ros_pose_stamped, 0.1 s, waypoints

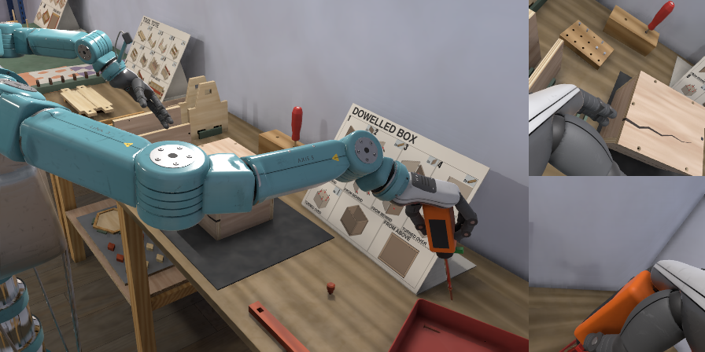R 534 -717 244, 34 -14 -93, 52 -79 31, 34, tips 26 22 124, 20 72 125, 4 69 124. L 460 27 254, -10 -89 -44, -71 -24 66, 96, tips 15 12 123, 21 -106 124, 4 -106 125. Base. Camera -186 -1031 739, 61 63 -48, 72 -69 1
right_pose: {position: {x: 0.5343, y: -0.7175, z: 0.2442}, orientation: {x: 0.936, y: 0.299, z: 0.144, w: 0.121}}
right_gripper: {position: 0.0340}
right_thumb: {thumb_x: 0.0256, thumb_y: 0.0217, thumb_z: 0.1240}
right_index: {index_x: 0.0201, index_y: 0.0720, index_z: 0.1252}
right_middle: {middle_x: 0.0037, middle_y: 0.0694, middle_z: 0.1241}
left_pose: {position: {x: 0.4603, y: 0.0274, z: 0.2537}, orientation: {x: 0.770, y: -0.354, z: 0.164, w: 0.505}}
left_gripper: {position: 0.0960}
left_thumb: {thumb_x: 0.0154, thumb_y: 0.0122, thumb_z: 0.1230}
left_index: {index_x: 0.0211, index_y: -0.1060, index_z: 0.1241}
left_middle: {middle_x: 0.0041, middle_y: -0.1063, middle_z: 0.1254}
base: {forward: 0.0000, left: 0.0000, turn_left: 0.000}

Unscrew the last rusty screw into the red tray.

right_pose: {position: {x: 0.5319, y: -0.7469, z: 0.2324}, orientation: {x: 0.932, y: 0.310, z: 0.143, w: 0.122}}
right_gripper: {position: 0.0192}
right_thumb: {thumb_x: 0.0254, thumb_y: 0.0577, thumb_z: 0.1110}
right_index: {index_x: 0.0205, index_y: 0.0468, index_z: 0.1170}
right_middle: {middle_x: 0.0048, middle_y: 0.0601, middle_z: 0.1210}
left_pose: {position: {x: 0.4610, y: 0.0277, z: 0.2531}, orientation: {x: 0.773, y: -0.348, z: 0.165, w: 0.505}}
left_gripper: {position: 0.0959}
left_thumb: {thumb_x: 0.0158, thumb_y: 0.0120, thumb_z: 0.1235}
left_index: {index_x: 0.0213, index_y: -0.1061, index_z: 0.1244}
left_middle: {middle_x: 0.0040, middle_y: -0.1068, middle_z: 0.1254}
base: {forward: 0.0002, left: 0.0006, turn_left: 0.001}
